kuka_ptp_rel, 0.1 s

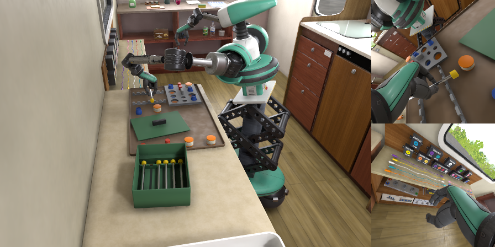R joints 106 66 -73 112 76 -77 37, 559 -233 178, 0 1 -100, 99 17 0, 30, tips 15 25 124, 24 69 125, 7 69 125, -10 40 66, -21 39 60. L joints -53 131 52 77 139 -96 -126, 499 297 52, 1 1 -100, 80 60 2, 0, tips 15 -38 124, 16 -57 125, 7 -44 67, -10 -40 59, -21 -39 54. Torso joints 154. Base. Camera -277 1524 779, 35 -77 -54, -91 -42 0

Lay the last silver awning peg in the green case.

R: PTP_REL {A1 -0.03, A2 0.05, A3 0.00, A4 -0.04, A5 0.03, A6 0.05, A7 -0.06}
R: GRIP(29.7)
L: PTP_REL {A1 4.38, A2 -5.30, A3 -1.33, A4 4.28, A5 -2.32, A6 1.30, A7 5.41}
L: SET_middle({middle_x 0.0, middle_y -0.1, middle_z -1.8})
L: SET_ring({ring_x 0.1, ring_y -0.9, ring_z -0.7})
L: SET_little({little_x -0.4, little_y -1.0, little_z -1.1})
